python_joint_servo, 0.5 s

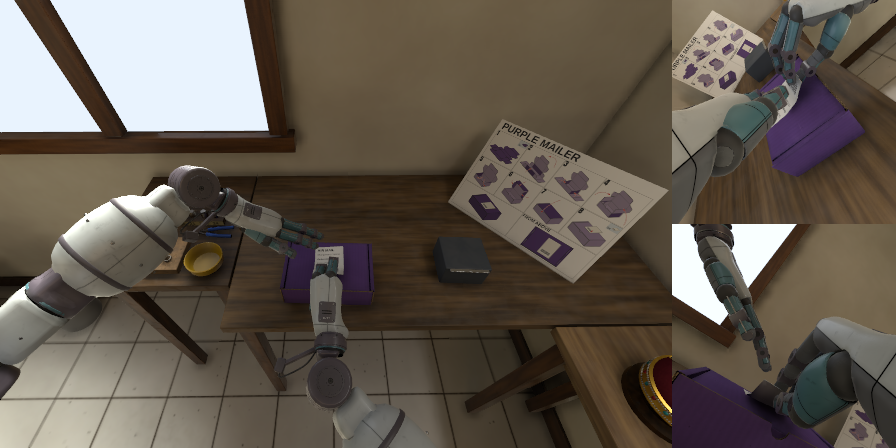R joints -1 12 -42 116 92 47 -97, 517 21 105, 85 -5 -53, 53 -2 85, 0, tips 22 51 152, 30 66 154, 6 69 154. L joints 42 46 -39 105 79 -70 -58, 605 173 107, 18 -1 -98, 1 100 0, 35, tips 72 -128 92, 38 -177 120, 6 -190 126. Torso joints 551. Base. Head 0 49. Camera 131 0 728, 66 0 -75, 0 -100 0
right.servo_j([-0.016, 0.218, -0.737, 2.019, 1.608, 0.817, -1.699])
right.gripper.move(0.000)
right.move_thumb(0.022, 0.051, 0.152)
right.move_index(0.030, 0.066, 0.154)
right.move_middle(0.006, 0.069, 0.154)
left.servo_j([0.732, 0.798, -0.684, 1.830, 1.378, -1.213, -1.019])
left.gripper.move(0.035)
left.move_thumb(0.072, -0.128, 0.092)
left.move_index(0.038, -0.177, 0.120)
left.move_middle(0.006, -0.190, 0.126)
torso.move(0.551)
base.move(0.000, 0.000, 0.000)
head.move(-0.001, 0.849)

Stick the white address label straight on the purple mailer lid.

right.servo_j([-0.018, 0.218, -0.739, 2.012, 1.599, 0.819, -1.687])
right.move_thumb(0.023, 0.057, 0.150)
right.move_index(0.030, 0.060, 0.152)
right.move_middle(0.007, 0.065, 0.152)
left.servo_j([0.702, 0.744, -0.723, 1.799, 1.306, -1.153, -1.045])
